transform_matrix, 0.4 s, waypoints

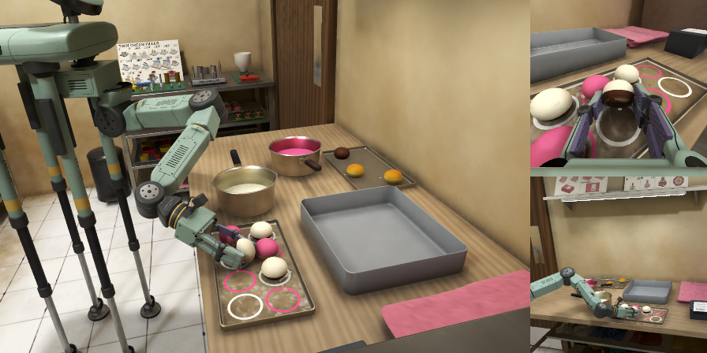R 675 -537 33, 87 -33 -37, -36 -93 0, 47. Base. Camera 780 -1249 556, -5 90 -43, 100 3 -5
matrix: 0.346 -0.357 0.868 0.675 -0.129 -0.934 -0.333 -0.537 0.929 0.004 -0.369 0.033; gripper: 0.047
base: 0.000 0.000 0.000

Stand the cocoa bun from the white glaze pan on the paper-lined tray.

matrix: 0.346 -0.357 0.868 0.675 -0.129 -0.934 -0.333 -0.536 0.929 0.004 -0.369 0.033; gripper: 0.061
